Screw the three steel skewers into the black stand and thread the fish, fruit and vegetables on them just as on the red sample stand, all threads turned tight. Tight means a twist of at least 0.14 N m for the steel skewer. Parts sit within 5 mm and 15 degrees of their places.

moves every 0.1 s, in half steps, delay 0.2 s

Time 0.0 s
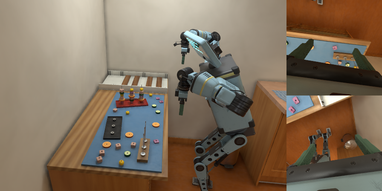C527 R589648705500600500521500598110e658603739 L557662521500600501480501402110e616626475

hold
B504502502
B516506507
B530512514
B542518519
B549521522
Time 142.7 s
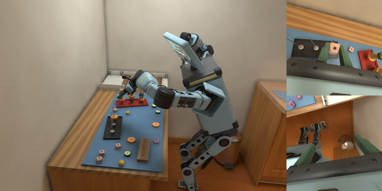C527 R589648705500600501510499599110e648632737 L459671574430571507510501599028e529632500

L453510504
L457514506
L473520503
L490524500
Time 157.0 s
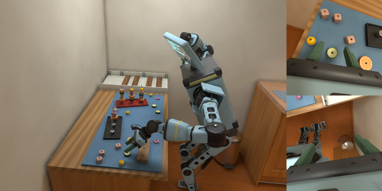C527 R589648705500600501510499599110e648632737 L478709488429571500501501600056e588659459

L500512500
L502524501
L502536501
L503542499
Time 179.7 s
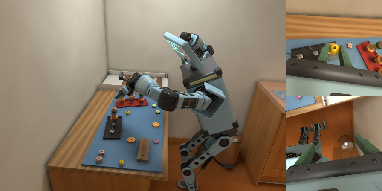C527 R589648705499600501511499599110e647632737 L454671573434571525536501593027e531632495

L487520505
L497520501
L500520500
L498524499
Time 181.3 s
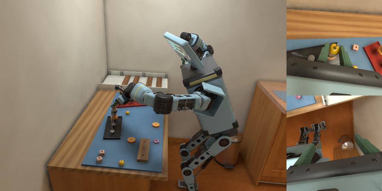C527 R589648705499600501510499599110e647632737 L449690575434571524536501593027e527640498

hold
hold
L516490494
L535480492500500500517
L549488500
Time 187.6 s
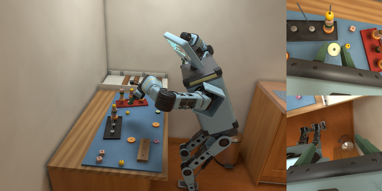C527 R589648705499600501511499599110e647632737 L474681573441580511519501598036e532635493

L445462432500490500500
L456472448499492502500e512492489
L471482465499494502500
L485490483
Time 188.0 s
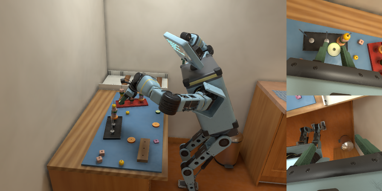C527 R589648705499600501510499599110e647632737 L462674559441580507513501599036e535635489

hold
hold
hold
L481506504
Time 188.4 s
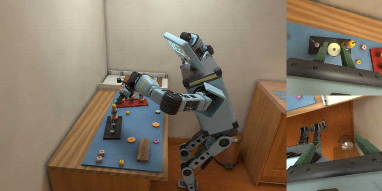C527 R589648705499600501511499599110e647632737 L458671554440580505510501599036e536634489

L462512505
L458520505
L463524504
L479524502
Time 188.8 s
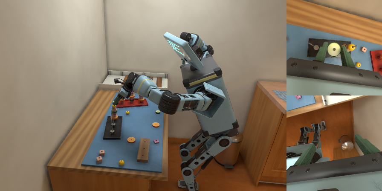C527 R589648705499600501511499599110e647632737 L453673555440580505510501600036e534634491

L494522501502500501500
L500524500
L501530498
L500548500e496516499
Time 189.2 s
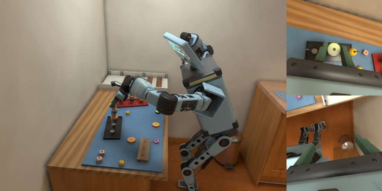C527 R589648705499600501510499599110e647632737 L449679555440580506510501600036e532638493

L500570500e494520498
L499584502
L500592500
L500588500
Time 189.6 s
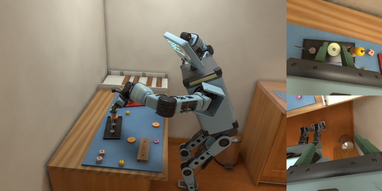C527 R589648705499600501510499599110e647632737 L449693555440580505510501599036e531643492

L500578500
L499556502
L500536500501500498500e497508505
L500518500e499502502
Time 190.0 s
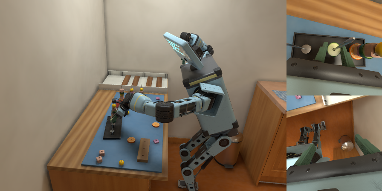C527 R589648705499600501510499599110e647632737 L449709555440580505510501599036e530649492

L500506500500500500512
hold
hold
hold
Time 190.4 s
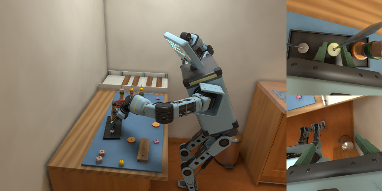C527 R589648705499600501510499599110e647632737 L450712555440580506510501599048e529651493

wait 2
L516488499
L533476501
L553462518501504503500
L566456538501508503500
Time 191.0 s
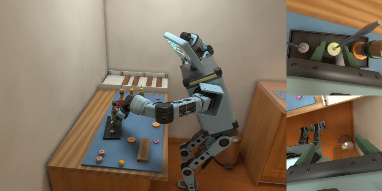C527 R589648705500600501511499599110e647632737 L451711555440580506510501599048e530650492

L566456563501510503500e497474508
L558464582499514504500e482474529
L539472598501518506500e471480546
L518480607501520506500e462486561
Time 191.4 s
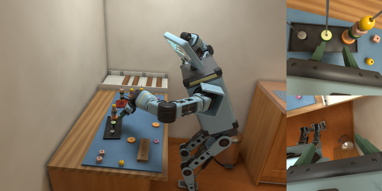C527 R589648705499600501511499599110e647632737 L463702563439579509515500599048e532646490

L494494608501520506500e458498571
L471506604503520507500e461508570
L451520595504520508500e465522568
L436528582504520508500e469526569
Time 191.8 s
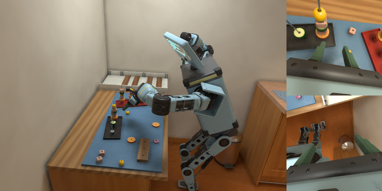C527 R589648705500600501510499599110e647632737 L467698588437575519531501595048e522644507

L428536565504516505500
L429538550502512504500
L443534533502508504500
L462522520502506504500
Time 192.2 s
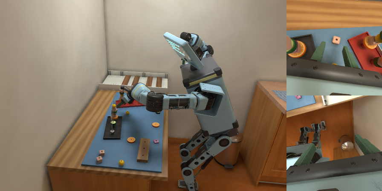C527 R589648705500600501511499599110e647632737 L453705605437572529543501591048e516650521

L480510508
hold
hold
hold
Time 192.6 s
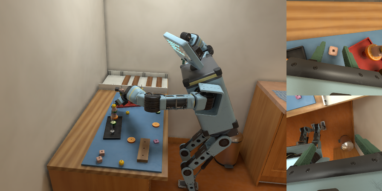C527 R589648705499600501510499599110e647632737 L446709609437571532546501589048e515653524

L500512500500502500500
L501524503
L501536503
L501540503e499518504
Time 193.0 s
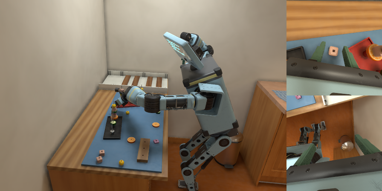C527 R589648705499600501511499599110e647632737 L446712609437571532547501588048e515655524

L500536500500502500500e499514504
L500524500e499510504
L500514500
hold
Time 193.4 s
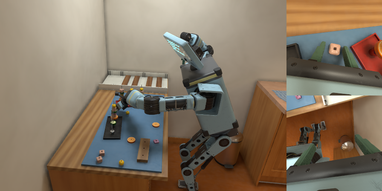C527 R589648705499600501511499599110e647632737 L446719609438571533547501588048e515658525

hold
L500498500500500500477
hold
hold
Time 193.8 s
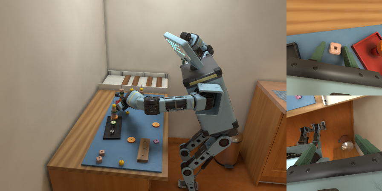C527 R589648705499600501510499599110e647632737 L446719609438571533548501588044e515659525

hold
hold
hold
L501480498
L506460495500498500500
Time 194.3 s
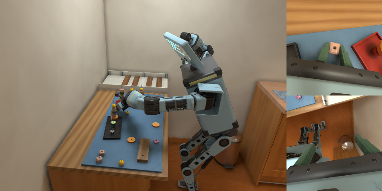C527 R589648705499600501510499599110e647632737 L446719609438571533547501588028e515659525

L522442479500492500500
L540434460500486500500
L550432445500482500500e518456442
L554436436500480500500e522454444
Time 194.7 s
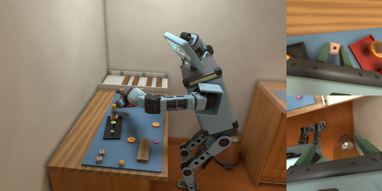C527 R589648705500600501510499599110e647632737 L451708605436571529542501591028e516653519

L550436425498478499500e527460441
L540434418498476499500e531458441
L528436415498476499500
L516438411500476500500
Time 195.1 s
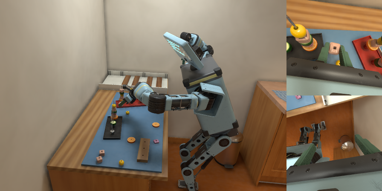C527 R589648705499600501511499599110e647632737 L460695592432571520529501596028e520646509

L505440406500474500500
L496440404498474499500e539472451
L487444410498478499500
L483450420500480500500
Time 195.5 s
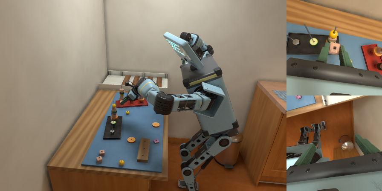C527 R589648705499600501511499599110e647632737 L463682572430571508511500599028e528639497

L485464438500484500500
L487476459500490500500
L492488480
hold
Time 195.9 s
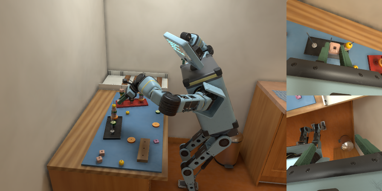C527 R589648705499600501511499599110e647632737 L460672556429571498498500600028e535636489

hold
hold
L481504499
L461508500
L454514500e486502517
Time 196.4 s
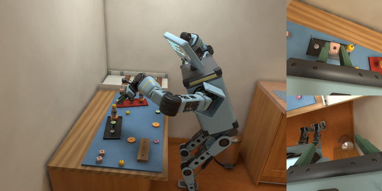C527 R589648705499600501510499599110e647632737 L459671555429571498497501600028e535636489

L457518502
L473520501
L490522500
L500522500
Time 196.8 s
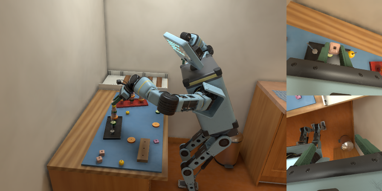C527 R589648705500600501510499599110e647632737 L451674555429571498497501600028e532637492

L503526499
L500540500
L500556500
L500574500e493524503
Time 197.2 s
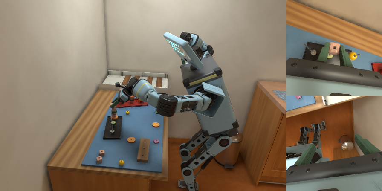C527 R589648705499600501511499599110e647632737 L450680555429571498497501600028e531640492

L500586500
L499584502
L500578500501498498500
L500554500
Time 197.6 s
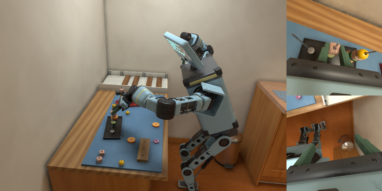C527 R589648705499600501511499599110e647632737 L450697555429571497497501600028e530647492

L500536500
L500516500
L500504500500500500511
hold
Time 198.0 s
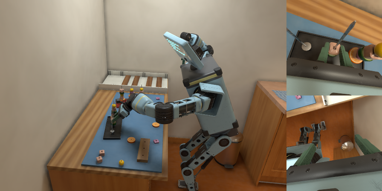C527 R589648705499600501510499599110e647632737 L450708555430571497497501600028e529652493

L500500500
hold
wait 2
L514490500
L532480496500500500531e512482486
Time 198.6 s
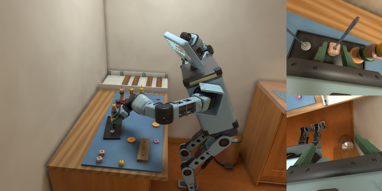C527 R589648705499600501511499599110e647632737 L450708555430571497497501600039e529652493

L549478478498494499500
L560484459501486496500
L563500437500478493500
L561512418501474491500
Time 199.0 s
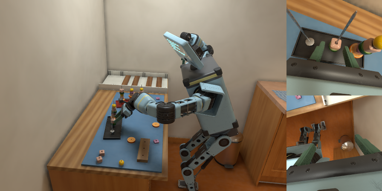C527 R589648705500600501511499599110e647632737 L456704553430571496495501600059e532649489

L562520411502470490500
L563520410502470490500e555504453
L558518416502472490500
L551516426501474491500
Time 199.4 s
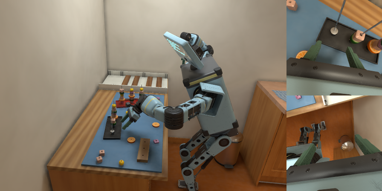C527 R589648705500600501510499599110e647632737 L470706537436575484476500597070e542651479

L539514444502480494500
L526506462501488496500
L514504480499494497500
hold
